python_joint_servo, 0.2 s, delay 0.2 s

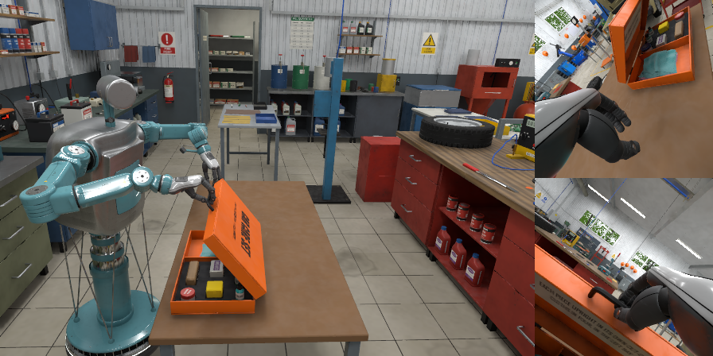R joints 76 74 -60 114 50 -30 45, 603 -291 1079, 56 27 -79, 77 18 61, 0, tips 16 45 122, 21 55 124, 4 52 123. L joints 89 53 -75 129 62 -73 47, 466 140 973, 0 0 -100, -87 50 0, 27, tips 15 -26 124, 21 -68 125, 4 -68 125. Torso joints 258. Base. Camera 983 -1387 1580, -16 93 -34, 98 18 3
right.servo_j([1.321, 1.294, -1.045, 1.993, 0.865, -0.526, 0.783])
right.gripper.move(0.000)
right.move_thumb(0.016, 0.045, 0.122)
right.move_index(0.021, 0.055, 0.124)
right.move_middle(0.004, 0.052, 0.123)
left.servo_j([1.551, 0.922, -1.309, 2.246, 1.089, -1.266, 0.820])
left.gripper.move(0.027)
left.move_thumb(0.015, -0.026, 0.124)
left.move_index(0.021, -0.068, 0.125)
left.move_middle(0.004, -0.068, 0.125)
torso.move(0.258)
base.move(0.000, 0.000, 0.000)

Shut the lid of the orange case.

right.servo_j([0.977, 1.541, -0.999, 2.201, 0.245, -0.328, 1.372])
right.move_thumb(0.016, 0.058, 0.117)
right.move_index(0.020, 0.046, 0.121)
right.move_middle(0.004, 0.051, 0.122)
left.servo_j([1.551, 0.922, -1.309, 2.249, 1.087, -1.268, 0.822])
left.gripper.move(0.028)
left.move_thumb(0.015, -0.025, 0.125)
